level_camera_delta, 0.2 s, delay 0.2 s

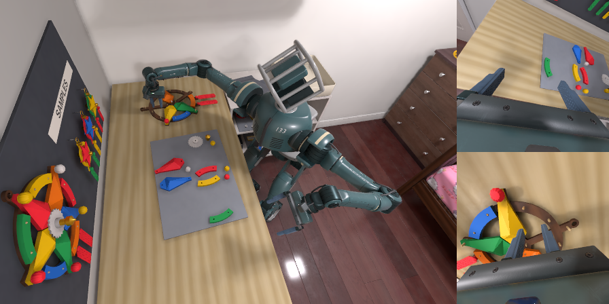R -360 998 1055, 0 100 1, -100 0 -1, 34. L 218 864 344, -76 64 -10, -24 -12 96, 110. Base. Camera 1077, 4 81 59, 100 -5 0

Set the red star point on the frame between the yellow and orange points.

R513500392500533500500 L500500500 B500500500
